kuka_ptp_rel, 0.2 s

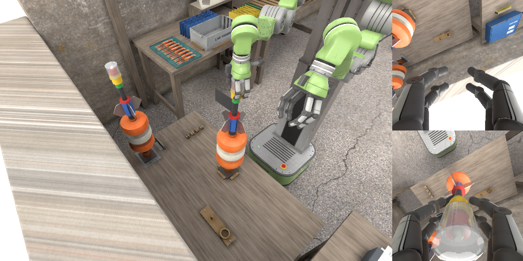R joints -20 61 41 11 118 149 73, 649 0 633, 0 -1 -100, 43 90 -1, 44, tips 18 -30 147, 18 30 147, -18 30 147, -18 -30 147. L joints 6 25 69 46 49 -134 -70, 683 259 707, 56 6 -83, 32 91 27, 35, tips 18 26 147, 18 -25 147, -18 -25 146, -18 25 146. Torso joints 825. Base. Camera 1180 459 1235, -36 -52 -77, -78 62 -6

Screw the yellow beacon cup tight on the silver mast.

R: PTP_REL {A1 -0.03, A2 -0.53, A3 0.90, A4 -0.25, A5 0.31, A6 -0.45, A7 -22.72}
L: PTP_REL {A1 0.01, A2 0.05, A3 0.04, A4 -0.06, A5 0.05, A6 -0.06, A7 0.03}
L: GRIP(35.2)
